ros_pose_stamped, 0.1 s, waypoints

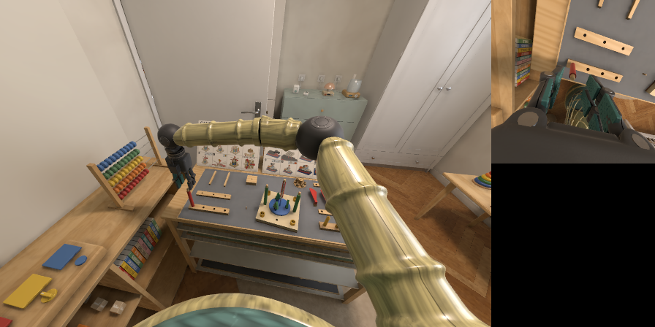R 558 424 191, 0 0 -100, 12 -99 0, 43. Base. Camera 133 25 700, 76 22 -61, 28 -96 0
pose: {position: {x: 0.5577, y: 0.4239, z: 0.1910}, orientation: {x: 0.998, y: 0.058, z: 0.001, w: 0.001}}
gripper: {position: 0.0427}
base: {forward: 0.0000, left: 0.0000, turn_left: 0.000}

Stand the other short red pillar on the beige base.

pose: {position: {x: 0.5570, y: 0.4258, z: 0.1830}, orientation: {x: 0.999, y: 0.054, z: 0.000, w: -0.001}}
base: {forward: 0.0000, left: 0.0000, turn_left: 0.001}
